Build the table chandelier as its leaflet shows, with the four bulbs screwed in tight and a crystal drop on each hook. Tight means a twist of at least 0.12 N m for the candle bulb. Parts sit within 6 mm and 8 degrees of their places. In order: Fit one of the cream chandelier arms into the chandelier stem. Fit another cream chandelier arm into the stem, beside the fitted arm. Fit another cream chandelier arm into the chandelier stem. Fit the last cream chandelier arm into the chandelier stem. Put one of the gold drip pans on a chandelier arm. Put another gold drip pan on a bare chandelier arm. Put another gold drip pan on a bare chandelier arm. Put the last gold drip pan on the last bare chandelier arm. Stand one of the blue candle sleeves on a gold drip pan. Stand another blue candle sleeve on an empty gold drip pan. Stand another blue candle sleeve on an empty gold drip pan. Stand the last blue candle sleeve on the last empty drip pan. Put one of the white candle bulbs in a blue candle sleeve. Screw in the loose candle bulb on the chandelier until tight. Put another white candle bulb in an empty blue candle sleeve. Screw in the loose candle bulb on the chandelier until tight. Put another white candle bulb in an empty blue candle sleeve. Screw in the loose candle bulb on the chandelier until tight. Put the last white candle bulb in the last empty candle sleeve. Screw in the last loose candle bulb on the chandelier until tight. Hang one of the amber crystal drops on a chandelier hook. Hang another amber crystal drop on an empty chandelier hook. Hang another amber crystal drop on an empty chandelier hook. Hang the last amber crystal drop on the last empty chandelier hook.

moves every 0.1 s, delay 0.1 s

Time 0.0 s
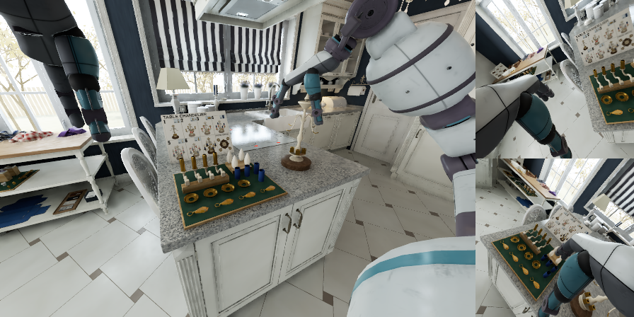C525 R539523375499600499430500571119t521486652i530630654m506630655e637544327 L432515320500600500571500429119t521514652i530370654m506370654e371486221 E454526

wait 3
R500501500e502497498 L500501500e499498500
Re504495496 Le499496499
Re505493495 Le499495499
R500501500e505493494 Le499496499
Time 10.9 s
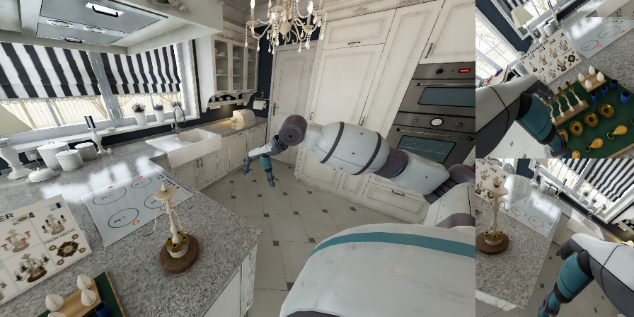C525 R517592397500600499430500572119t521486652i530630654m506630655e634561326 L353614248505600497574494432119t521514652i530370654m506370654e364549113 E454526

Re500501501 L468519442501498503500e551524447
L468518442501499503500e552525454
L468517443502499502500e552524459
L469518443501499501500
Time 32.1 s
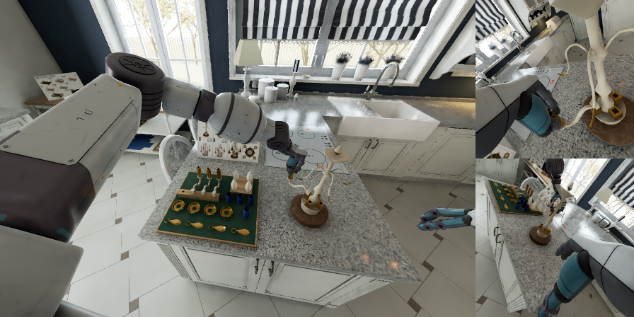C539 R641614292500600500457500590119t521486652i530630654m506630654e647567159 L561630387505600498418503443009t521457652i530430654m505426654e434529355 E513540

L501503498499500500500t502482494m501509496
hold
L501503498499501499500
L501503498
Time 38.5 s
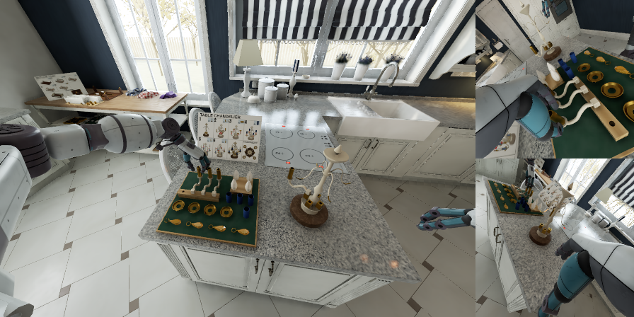C539 R641614292500600500457500590119t521486652i530630654m506630654e647567159 L442646409500600500401500517034t521469653i530415655m506415654e362556328 E513540

Lt500498500i500502500m500501500
Lt500494500i500506500m500505500
Lt500491500i500509500m500508500
Lt500489500i500511500m500510500
Lt500495500i500506500m500505500
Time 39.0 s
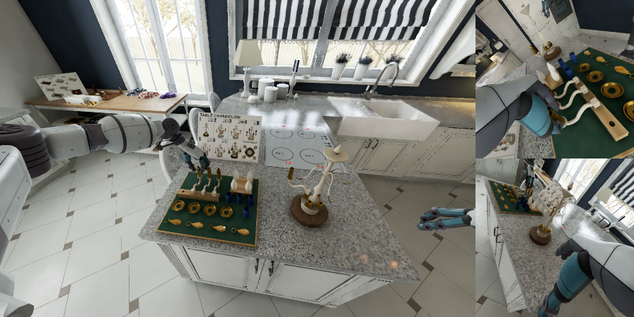C539 R641614292500600500457500590119t521486652i530630654m506630654e647567159 L442646409500600500401500517017t522461654i530424655m506423654e362556328 E513540

Lt500495500i500505500m500505500
Lt500495498i500504498m500501499
L500500500t501485495i500510496m500504498
Lt502478491i499514494m501507496
L500498500498500500500t502482493i499511496m501506497
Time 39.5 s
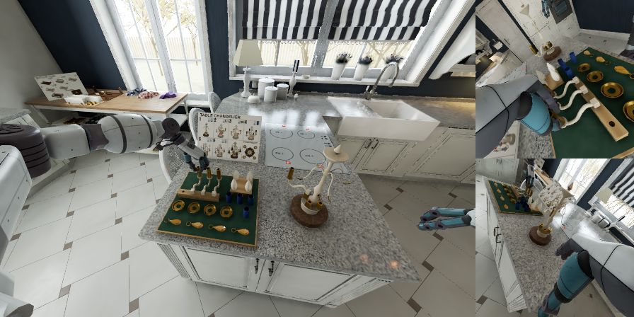C539 R641614292500600500457500590119t521486652i530630654m506630654e647567159 L442646409500600500401500517011t522457653i530428654m505425654e362556328 E513540

L500496500497500501500t502484495m501507498
L500494501497500501500
L500492501t502481494i500512496m500507498
L500487500498500500500t502478492i499514495m500508497
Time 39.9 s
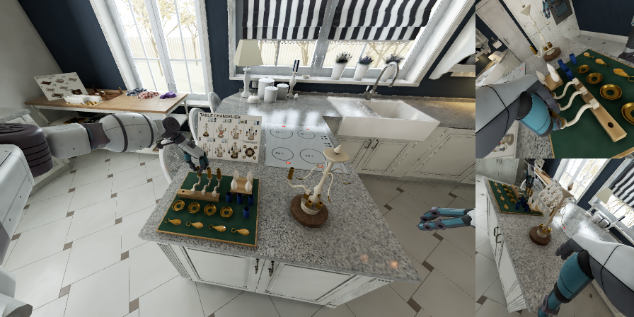C539 R641614292500600500457500590119t521486652i530630654m506630654e647567159 L442644409499600497401500517010t522457653i530428654m506425654e363555329 E513540

L500482500t501483495i499510497m500506498
L500479500t501483494i499511496m501507497
L500480500t502485495i500510497m501506498e497489498
L500488499t502484495
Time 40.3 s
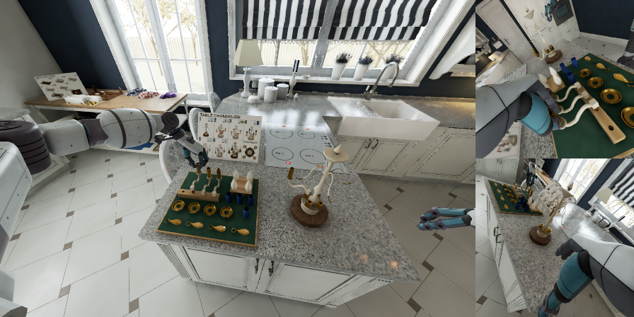C539 R641614292500600500457500590119t521486652i530630654m506630654e647567159 L442637409499600496401500517010t522457653i530428654m506425654e362553328 E513540

Lt502482494i499511496m501507497
L500500500t502481493i499512495
hold
hold
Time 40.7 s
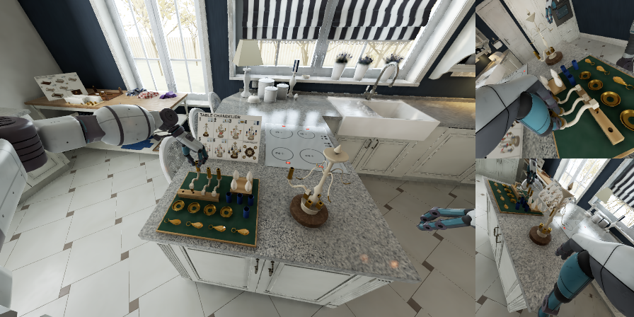C539 R641614292500600500457500590119t521486652i530630654m506630654e647567159 L442635408499600496401500517009t522457653i530428654m506425654e362552328 E513540

L504493492500497500500m500508497
L509486484500493500500t502479493
L515479472500488500500
L521477463500483500500
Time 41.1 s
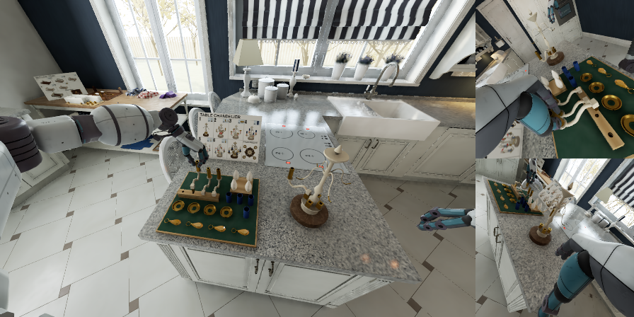C539 R641614292500600500457500590119t521486652i530630654m506630654e647567158 L444632404499600496401500510009t522457653i530429654m505425654e356549324 E513540

L529478459500478500500e474483473
L534479460501475500500e479481476
L536484465501475500500t502481493m501508496e487483484
L535489472500477499500e494487492
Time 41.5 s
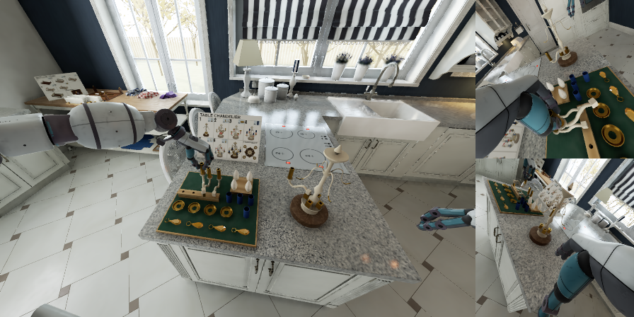C539 R641614292500600500457500590119t521486652i530630654m506630654e647567159 L456624389500600496402499479009t522456653i530429654m505425654e348542315 E513540

L534495478500479499500
L533495481500479499500
L533495481501478500500
L533496482501478500500t501479493i499513496
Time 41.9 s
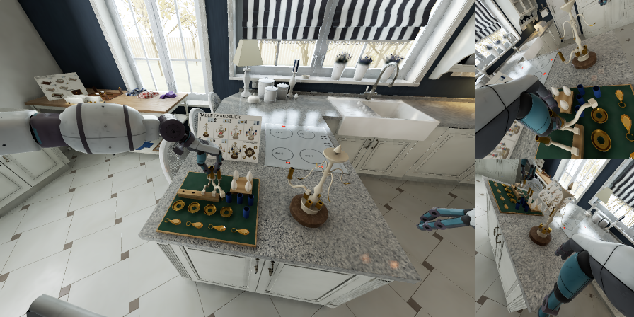C539 R641614292500600500457500590119t521486652i530630654m506630654e647567159 L471621378501600497415499447009t522456653i530429654m505425654e349538316 E513540

L533497482501478499500
L534498483501477499500
L537498482501475500500
L541498480500472500500t502482494i499511496
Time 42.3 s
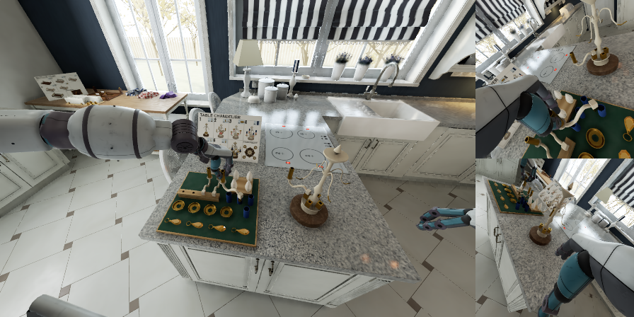C539 R641614292500600500457500590119t521486652i530630654m506630654e647567159 L485620371502600498436500423009t521456653i530429655m505425654e357539324 E513540

L544498479500470500500t502483494i499510496m501508497
L547498477501468500500t501484495m501507497e560506546
L549497476501467500500t501485495i500509496e574505549
L551498474500467500500e585505548
